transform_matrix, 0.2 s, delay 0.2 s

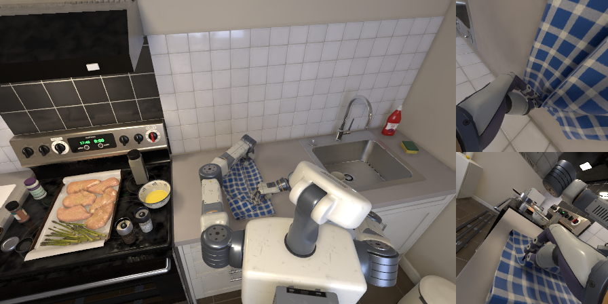R 459 112 955, -14 48 -87, -17 85 50, 0, tips 14 39 125, 24 49 125, 6 52 126, -10 43 57, -22 42 51. L 794 205 955, 44 60 -67, -34 80 50, 0, tips 16 -40 125, 25 -52 126, 7 -51 126, -10 -43 57, -22 -42 51. Base. Camera -310 134 1878, 78 11 -62, 13 -99 -2
right matrix: -0.975 -0.167 -0.145 0.459 -0.217 0.852 0.477 0.112 0.043 0.497 -0.867 0.955; gripper: 0.000; thumb: 0.014 0.039 0.125; index: 0.024 0.049 0.125; middle: 0.006 0.052 0.126; ring: -0.010 0.043 0.057; little: -0.022 0.042 0.051
left matrix: -0.834 -0.337 0.437 0.794 -0.008 0.799 0.602 0.205 -0.552 0.498 -0.669 0.955; gripper: 0.000; thumb: 0.016 -0.040 0.125; index: 0.025 -0.052 0.126; middle: 0.007 -0.051 0.126; ring: -0.010 -0.043 0.057; little: -0.022 -0.042 0.051
base: 0.000 0.000 0.000

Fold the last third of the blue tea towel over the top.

right matrix: -0.974 -0.169 -0.149 0.461 -0.220 0.853 0.473 0.093 0.048 0.494 -0.868 0.954; gripper: 0.002; thumb: 0.015 0.033 0.123; index: 0.024 0.064 0.126; middle: 0.006 0.065 0.125; ring: -0.010 0.042 0.061; little: -0.021 0.040 0.058
left matrix: -0.809 -0.334 0.483 0.802 0.028 0.800 0.599 0.192 -0.587 0.499 -0.638 0.953; gripper: 0.001; thumb: 0.016 -0.033 0.123; index: 0.024 -0.064 0.126; middle: 0.006 -0.065 0.125; ring: -0.010 -0.041 0.063; little: -0.021 -0.040 0.056
